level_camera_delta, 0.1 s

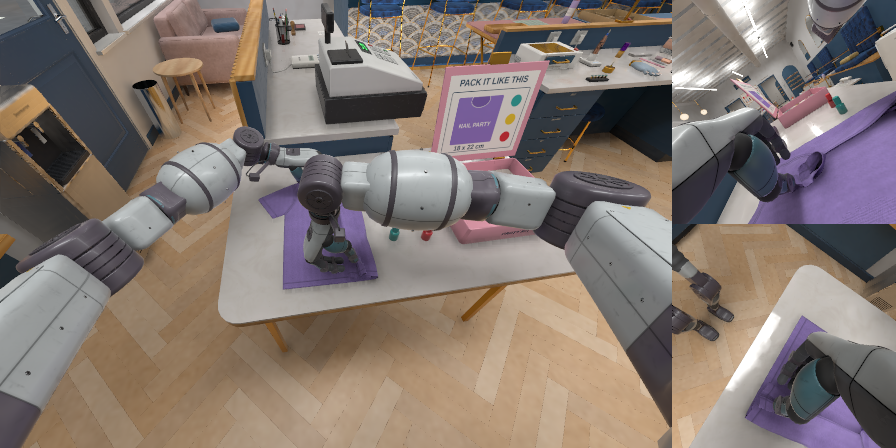R 23 562 347, 62 78 7, -78 62 -7, 21, tips 21 37 153, 30 79 155, 6 79 154. L -44 558 638, 46 88 5, -88 47 -12, 25, tips 21 -35 153, 30 -81 155, 6 -81 154. Base. Head -5 50. Camera 622, 0 77 64, 100 0 0

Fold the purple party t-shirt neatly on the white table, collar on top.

R495491499499500503505t500496500i500504500m500504500 L494491500499500501505t500504500i500496500m500496500 B500500500 E500500
